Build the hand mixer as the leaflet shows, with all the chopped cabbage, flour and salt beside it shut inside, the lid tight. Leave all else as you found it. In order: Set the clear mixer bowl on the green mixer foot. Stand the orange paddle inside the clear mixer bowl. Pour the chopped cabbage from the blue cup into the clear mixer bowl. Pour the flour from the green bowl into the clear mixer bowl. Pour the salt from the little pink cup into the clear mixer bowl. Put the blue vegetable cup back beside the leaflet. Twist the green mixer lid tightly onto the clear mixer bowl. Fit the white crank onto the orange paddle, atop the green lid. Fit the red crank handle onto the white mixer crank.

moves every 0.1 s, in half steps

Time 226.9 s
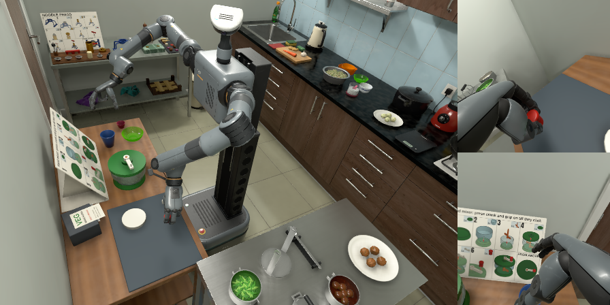C541 R370713553510587452402500480090t517493624i528600625m506600625r487540566e430643654 L464747423486598489473507596014t516469623i525439625m506439624r486457556e520637431

L457478553500536500500e481482506
L456478551500536500500
L454478552500536500500
L456480551500536500500
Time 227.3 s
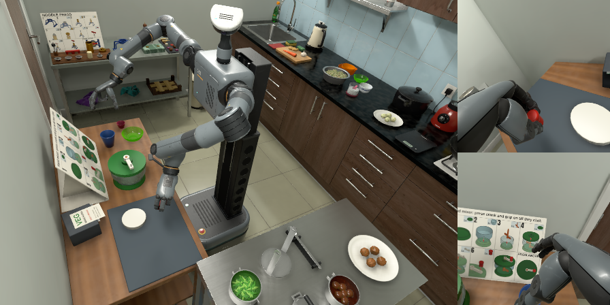C541 R370713553510587452402500480090t517493624i528600625m506600625r487540566e430643654 L455742435484598493500507600014t517469623i525439625m506439624r486457556e515634433

L456478551500536500500
L456478551502536499500
L456478551503536501500
L456478551501536502500
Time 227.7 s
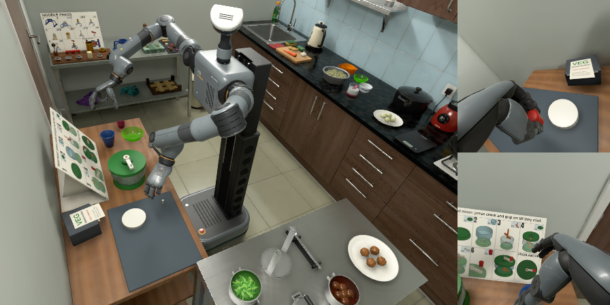C541 R370713553510587452402500480090t517493624i528600625m506600625r487540566e430643654 L445738446483598499527506596014t517469623i525439625m506439624r486457556e512631434

L456478551500536500500e479482511
L456478551500536500500
L454478552500536500500
L454478552500536500500
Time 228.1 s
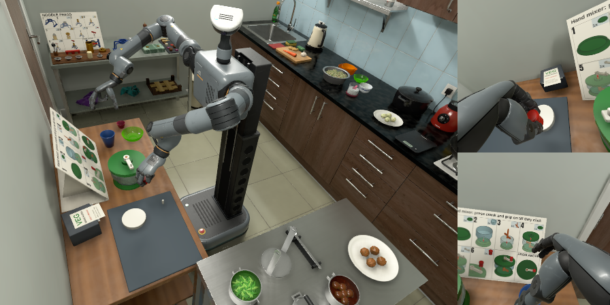C541 R370713553510587452402500480090t517493624i528600625m506600625r487540566e430643654 L435733458483599503552506585014t517469623i525439625m506439624r486457556e508628436

L456478551501536502500
L456478551501536502500
L456476551502536499500t507461481i498524489m500518490
L454476552502538499500t506463483i498522490m500517491e477480516
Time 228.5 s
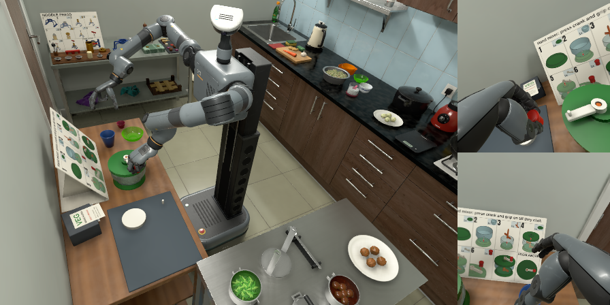C541 R370713553510587452402500480090t517493624i528600625m506600625r487540566e430643654 L426728469485599508573506568013t517469623i525439625m506439624r486457556e503625439

L456478549501536502500t507461481i498524489m500518490
L457482548501534502500t508457477i498526488m500520489
L467496540500528500500
L481518521500516500500t507461481i498523490m500518490
